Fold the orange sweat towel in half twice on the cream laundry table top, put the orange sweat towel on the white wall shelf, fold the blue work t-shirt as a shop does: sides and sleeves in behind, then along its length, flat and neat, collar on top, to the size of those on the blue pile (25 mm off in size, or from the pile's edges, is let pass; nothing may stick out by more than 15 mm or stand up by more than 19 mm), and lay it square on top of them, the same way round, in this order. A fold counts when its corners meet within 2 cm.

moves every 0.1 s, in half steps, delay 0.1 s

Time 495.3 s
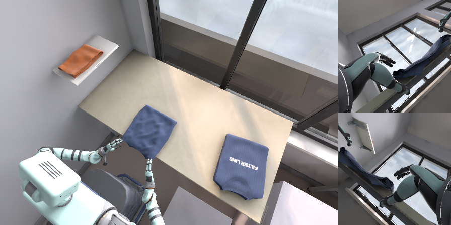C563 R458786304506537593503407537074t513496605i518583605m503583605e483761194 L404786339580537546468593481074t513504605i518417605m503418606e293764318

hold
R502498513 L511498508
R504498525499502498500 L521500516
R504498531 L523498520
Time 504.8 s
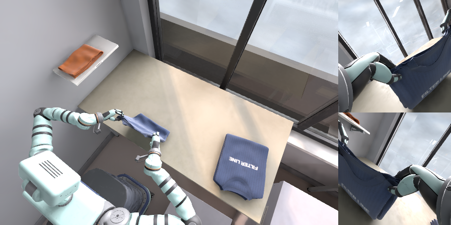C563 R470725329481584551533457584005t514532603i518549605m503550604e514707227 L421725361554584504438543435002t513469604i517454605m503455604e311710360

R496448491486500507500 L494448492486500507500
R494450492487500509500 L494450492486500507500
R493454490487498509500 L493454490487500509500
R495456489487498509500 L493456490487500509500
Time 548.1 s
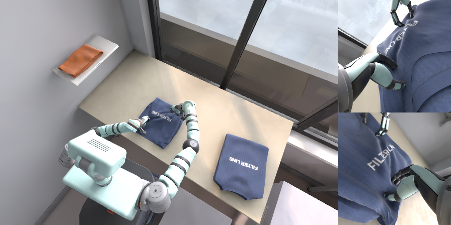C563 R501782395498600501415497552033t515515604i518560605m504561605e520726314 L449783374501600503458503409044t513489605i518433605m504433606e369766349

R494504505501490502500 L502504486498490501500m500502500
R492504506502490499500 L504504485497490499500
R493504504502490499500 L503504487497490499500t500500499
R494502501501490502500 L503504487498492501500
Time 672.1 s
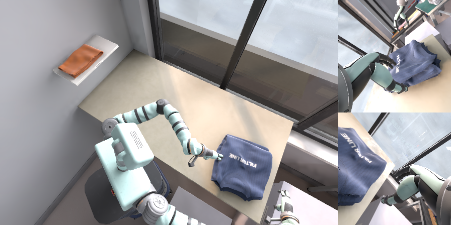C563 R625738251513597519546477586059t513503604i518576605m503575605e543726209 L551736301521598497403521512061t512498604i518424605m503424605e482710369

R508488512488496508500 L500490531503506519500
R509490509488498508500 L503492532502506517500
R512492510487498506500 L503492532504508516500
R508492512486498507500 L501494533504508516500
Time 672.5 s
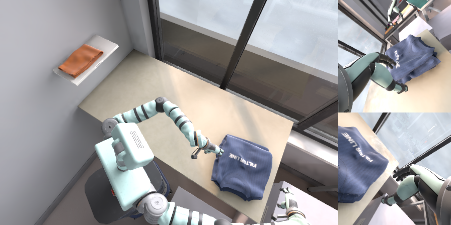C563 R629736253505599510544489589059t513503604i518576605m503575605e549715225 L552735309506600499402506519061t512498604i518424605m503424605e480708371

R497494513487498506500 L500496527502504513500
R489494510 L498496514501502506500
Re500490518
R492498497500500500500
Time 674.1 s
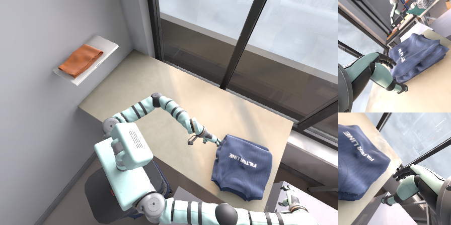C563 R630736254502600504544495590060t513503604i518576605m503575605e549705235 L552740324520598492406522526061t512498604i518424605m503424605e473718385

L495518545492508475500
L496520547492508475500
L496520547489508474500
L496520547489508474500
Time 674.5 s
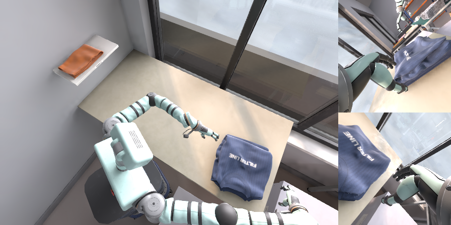C563 R629736254502600504544495590060t513503604i518576605m503575605e549705235 L553744333538591484414541530061t512498604i518424605m503424605e463731394

L495520545492508475500
L495520545492506475500
L496518542490506476500
L497516539491508478500
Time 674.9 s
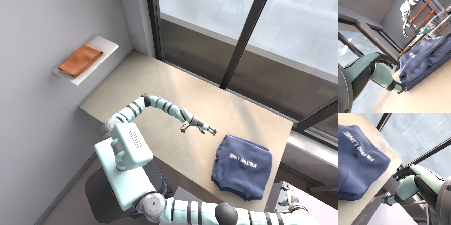C563 R629736254502600504544495590060t513503604i518576605m503575605e549705235 L553749343553581476425559531061t512498604i518424605m503424605e453742399

L498516537492506479500
L496514533493506481500
L495514527495506485500
L495508522496504487500
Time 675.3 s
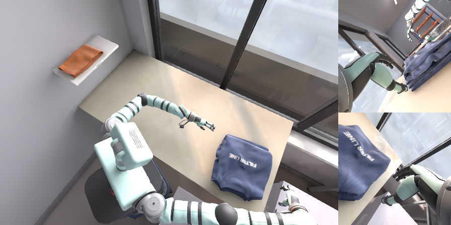C563 R629736254502600504544495590060t513503604i518576605m503575605e549705235 L553752351563571468437571531061t512498604i518424605m503424605e445745403

L496502515496500493500
hold
hold
L496498497
R490496503t500497500i500502500m500502500e502514499
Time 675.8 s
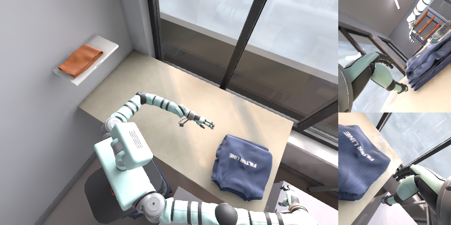C563 R629736254502600504544495590060t513503604i518576605m503575605e549705235 L553753353566567467440574530061t512498604i518424605m503424605e443743405

R484496512499500498500t500492500i500508500m500508500e505566475
R470496521498498496500t500487499i500510500m500513500
R461498524i500508499m501511500
R458498528499498498500t500494499i500506499
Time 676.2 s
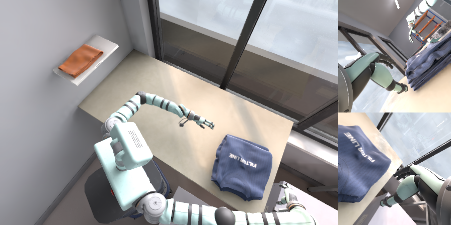C563 R627736257504600503543496590075t513495604i518584605m503583605e549717230 L553753353566567467440574530061t512498604i518424605m503424605e443743405

R456498533498498496500 L496496500499500498500
R455498536m500501500
R456496533499496498500
R456496533499496498500 L496496497
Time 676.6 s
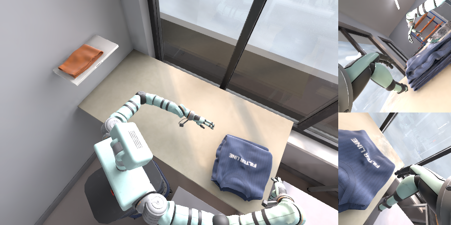C563 R619736263506600501542496591081t513489603i518589604m504589605e547728223 L553753353566567467440574530061t512498604i518424605m503424605e443743405

R455498536499496498500
R454498538498496496500
R454498538498496496500
R454498538499496498500
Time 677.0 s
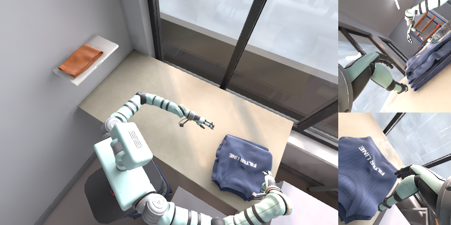C563 R610736271509600500540497592081t512489603i518589604m504589605e546733220 L553753353566567467440574530061t512498604i518424605m503424605e443743405

R453498539499498498500
R453496541498498496500
R453498541496496497500
R453498541496496497500
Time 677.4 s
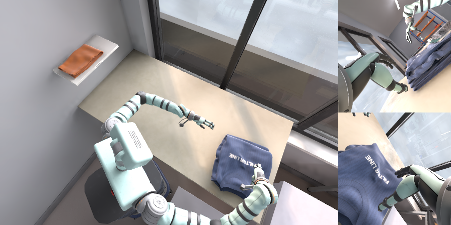C563 R600736280512599498538497592081t512489603i518589604m504589605e545736218 L553753353566567467440574530061t512498604i518424605m503424605e443743405

R453498541498496496500
R455498540498496496500e504510518
R454500543498498496500e504512522
R453504546498498496500
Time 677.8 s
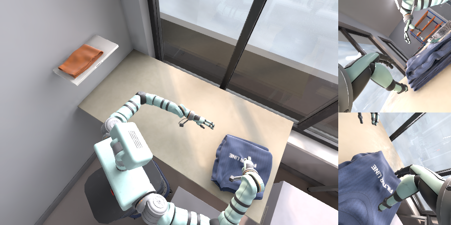C563 R590737289515599496535499594081t512489603i518589604m504589605e545737220 L553753353566567467440574530061t512498604i518424605m503424605e443743405

R450506547498496496500
R449510550496496497500
R451514549496498497500
R451518549498498496500e502518535
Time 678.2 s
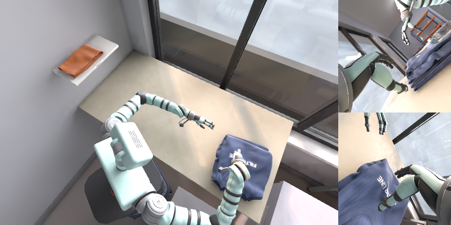C563 R580739299518598494534500594081t512489603i518589604m504589605e546738224 L553753353566567467440574530061t512498604i518424605m503424605e443743405

R454522547498496496500
R456524546
R461526542499498498500
R464528536498496496500
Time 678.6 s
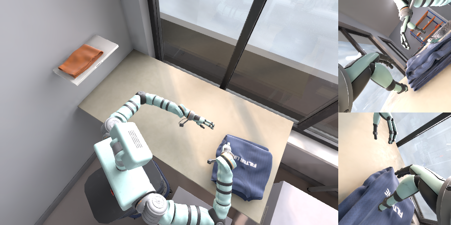C563 R570744310521597492532501595081t512489603i518589604m504589605e546741230 L553753353566567467440574530061t512498604i518424605m503424605e443743405

R469528531498496496500
R474528524498498496500
R479532517e491530518
R484536512e489536514
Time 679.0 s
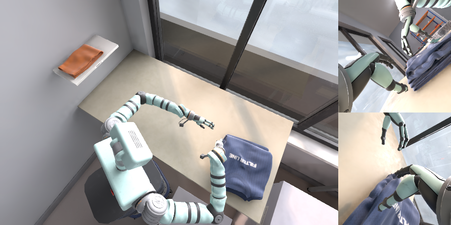C563 R564751317524597491530502595081t512489603i518589604m504589605e545745235 L553753353566567467440574530061t512498604i518424605m503424605e443743405

R487542511500498500500e487536509
R490548507
R491548504
R493548504
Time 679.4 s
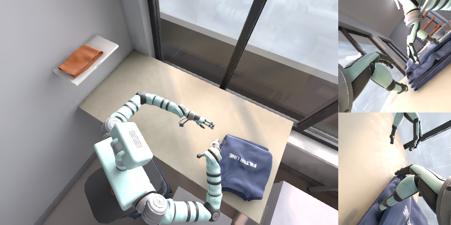C563 R561762320524597491529502596081t512489603i518589604m504589605e543752237 L553753354566567467440574530061t512498604i518424605m503424605e443743405

R496546502
R499542498
R503538496
R503536496
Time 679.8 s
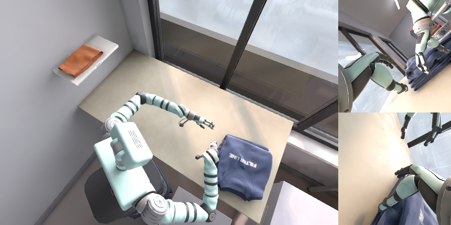C563 R561774320524597491529502596081t512489603i518589604m504589605e538760235 L553753354566567467440574530061t512498604i518424605m503424605e443743405

R501522497
hold
hold
hold
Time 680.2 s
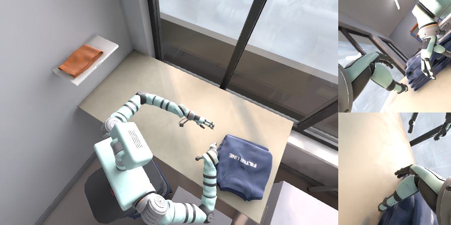C563 R562778320524597491529502596081t512489603i518589604m504589605e537762234 L553753353566567467440574530061t512498604i518424605m503424605e443743405

R504496498499502498500
R509496496
R510494493
R510492493
R509492496
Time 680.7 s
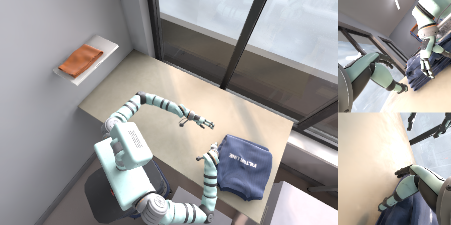C563 R563778319524596490530502595081t512489603i518589604m504589605e537761233 L553753353566567467440574530061t512498604i518424605m503424605e443743405

R509490496
R509488496
R506486495
R506484495
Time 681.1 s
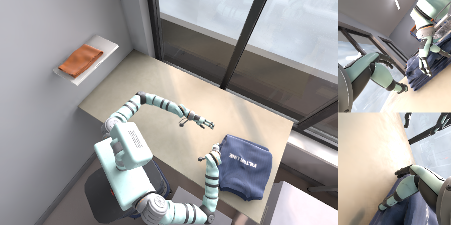C563 R566776318524596490530502595081t512489603i518589604m504589605e538759233 L553753353566567467440574530061t512498604i518424605m503424605e443743405

R509484496
R509484496e502498508
R507484496
R506486495
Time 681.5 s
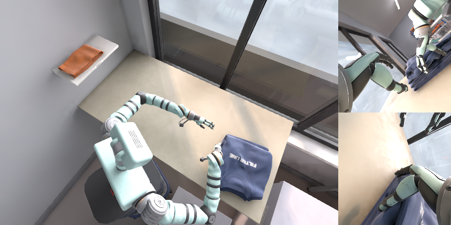C563 R568773317525596490530502595081t513489603i518589604m504589605e539759233 L553753353566567467440574530061t512498604i518424605m503424605e443743405

R508488494
R509490496
R507492496
R506492495
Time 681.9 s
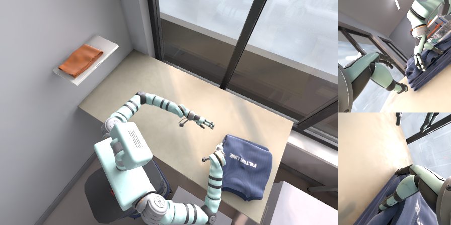C563 R570771316524596490530502595081t513489603i518589604m504589605e540757233 L553753353566567467440574530061t512498604i518424605m503424605e443743405

R506492495
R507492496
R507494496
hold
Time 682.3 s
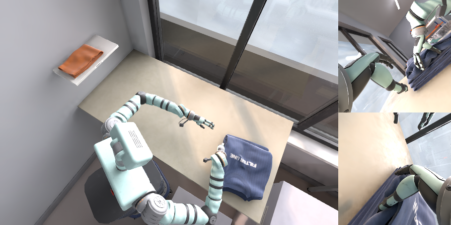C563 R572770316524596490530502595081t513489603i518589604m504590605e540757232 L553753353566567467440574530061t512498604i518424605m503424605e443743405

R501498497m499500500
hold
Rm498500500
hold
Rm498499500
hold
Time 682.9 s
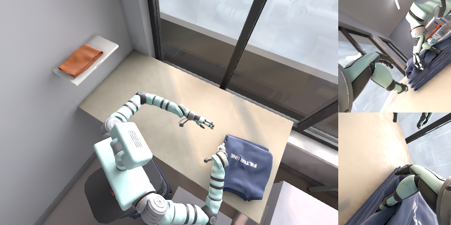C563 R573770315525596490530502595081t513489603i518589604m504590605e540756232 L553753354566567467440574530061t512498604i518424605m503424605e443743405

hold
R488496504
R478496509499500503500
R472494512m500499500
R470494512m501500500
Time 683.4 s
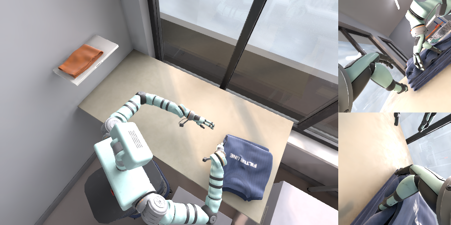C563 R570770317524597490530503595081t513489603i518589604m502590605e540756233 L553753353566567467440574530061t512498604i518424605m503424605e443743405

R470496508
R475496504
R478496500
R481498494
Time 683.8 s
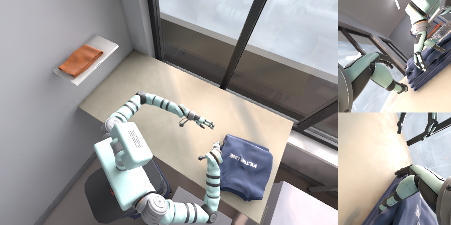C563 R564770318524597490530503595081t513489603i518589604m503590605e540757234 L553753353566567467440574530061t512498604i518424605m503424605e443743405

R480500487
R479502481
R477502476
R475504472
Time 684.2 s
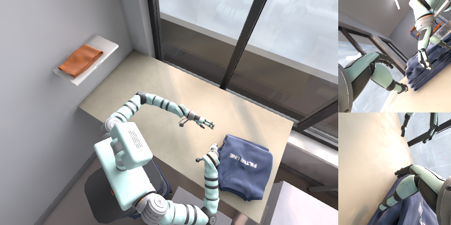C563 R560771315524597490530503595081t513489603i518589604m503590605e539757231 L553753353566567467440574530061t512498604i518424605m503424605e443743405

R476504470
R479504470e488512475
R482504473
R483506475
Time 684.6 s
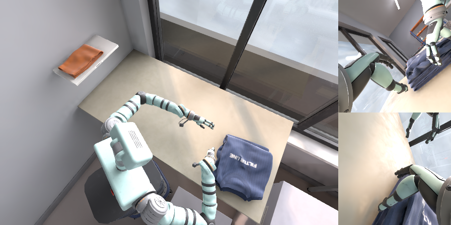C563 R555772309524597490530502595081t513489603i518589604m503590605e537759225 L553753353566567467440574530061t512498604i518424605m503424605e443743405

R485506474
R487506473
R489506474
R489506474
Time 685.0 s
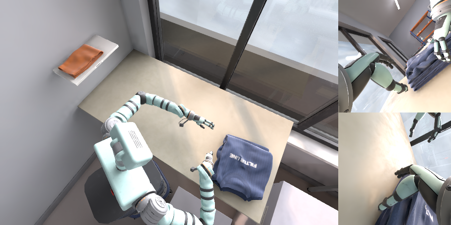C563 R553774303524597490530503595081t513489603i518589604m503590605e535760218 L553753353566567467440574530061t512498604i518424605m503424605e443743405

R492504475
R493504477
R494506479
R496506479
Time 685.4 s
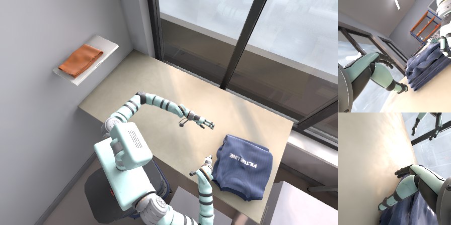C563 R551776298524597490530502595081t513489603i518589604m503590605e532760212 L553753353566567467440574530061t512498604i518424605m503424605e443743405

R496502487
hold
R498496501
hold
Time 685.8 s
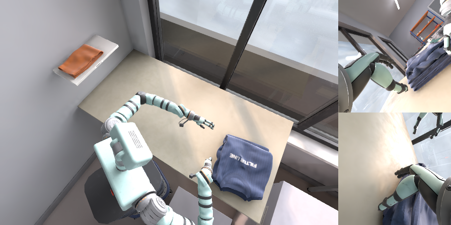C563 R551777295523597490530503595081t513489603i518589604m503590605e531760209 L553753353566567467440574530061t512498604i518424605m503424605e443743405

hold
hold
hold
R499498498
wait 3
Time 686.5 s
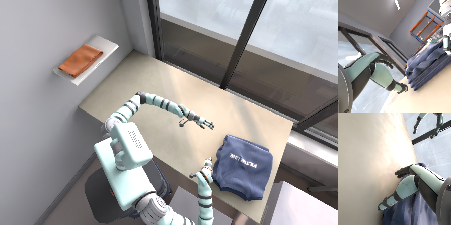C563 R551777295523597490530503595081t513489603i518589604m503590605e531760209 L553753353566567467440574530061t512498604i518424605m503424605e443743405

R502496499
R507496496501500497500
R509498496
R509498496
R509496496
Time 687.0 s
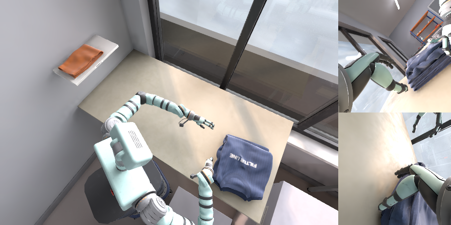C563 R553777295524596490530502595081t513489603i518589604m503590605e530760209 L553753353566567467440574530061t512498604i518424605m503424605e443743405

R511494495
R511492495
R509488496
R509484496
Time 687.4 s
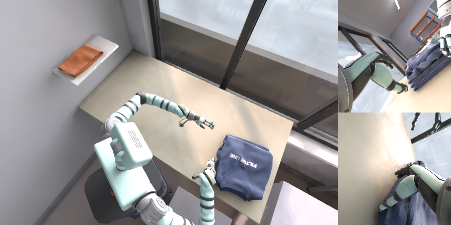C563 R556777294524597490530502595081t513489603i518589604m503590605e530759208 L553753353566567467440574530061t512498604i518424605m503424605e443743405

R508484494
R508484494
R509482496e504498504
R507482496
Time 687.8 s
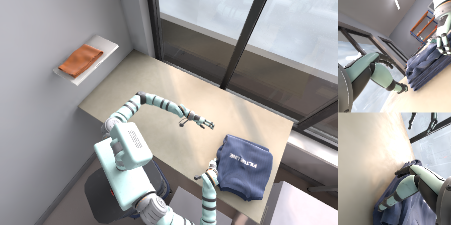C563 R558774293524596490530502595081t513489603i518589604m503590605e531757207 L553753353566567467440574530061t512498604i518424605m503424605e443743405

R507486496
R509490496
R509492496
R509492496
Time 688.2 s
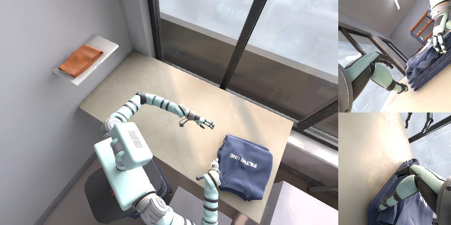C563 R560771292524596490530502595081t513489603i518589604m503590605e532756207 L553753353566567467440574530061t512498604i518424605m503424605e443743405

R507492496
R506494495
R506494495
R507494496
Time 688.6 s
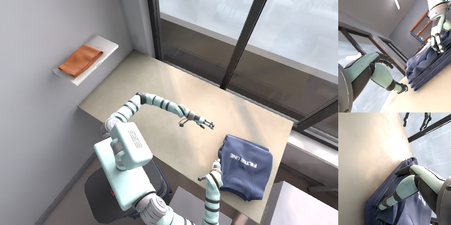C563 R562770291524596490530502595081t513489603i518589604m504590605e532755206 L553753353566567467440574530061t512498604i518424605m503424605e443743405

R509494496
R509496496
R507496496
hold
